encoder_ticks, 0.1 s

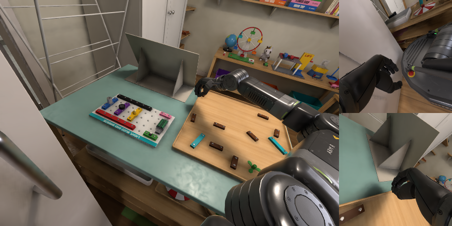R joints 111 104 -100 95 76 -42 16, 438 -645 843, 20 -6 -98, 92 -33 21, 0, tips 18 49 121, 23 62 124, 7 48 124, -10 40 65, -21 39 59. L joints -55 23 1 96 128 -27 -127, 23 255 439, 5 -17 -99, -84 53 -13, 31, tips 15 -23 124, 21 -70 126, 4 -70 125, -12 -71 122, -28 -73 109. Torso joints 160. Base. Head -45 34. Camera 151 -64 1245, 47 -59 -66, -69 -71 14
3316,3237,910,3131,2916,1569,2225,0,18,49,121,23,62,124,7,48,124,-10,40,65,-21,39,59,1427,2312,2065,3140,3502,1744,599,31,15,-23,124,21,-70,126,4,-70,125,-12,-71,122,-28,-73,109,160,0,0,2048,1536,2435

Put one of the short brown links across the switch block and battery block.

3298,3182,917,2975,2961,1590,2176,0,15,43,124,23,63,126,7,50,126,-10,40,67,-21,40,60,1426,2313,2065,3142,3502,1745,599,31,15,-23,124,21,-70,126,4,-70,125,-12,-70,122,-28,-73,109,159,0,0,2048,1537,2435
